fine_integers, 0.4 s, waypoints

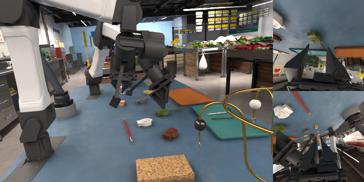R 280 -159 132, -24 75 -62, -97 -15 19, 13. L 433 -68 42, 54 -16 -83, 30 95 1, 57. Camera 360 -707 274, -4 96 -26, 100 2 -8
28036,-15869,13230,-18147,17102,10600,1275,43334,-6763,4245,3942,25182,-1090,5685

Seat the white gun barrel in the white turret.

37589,-16685,12384,-16416,22047,7544,1275,47127,-633,10613,2499,24544,-1457,5685
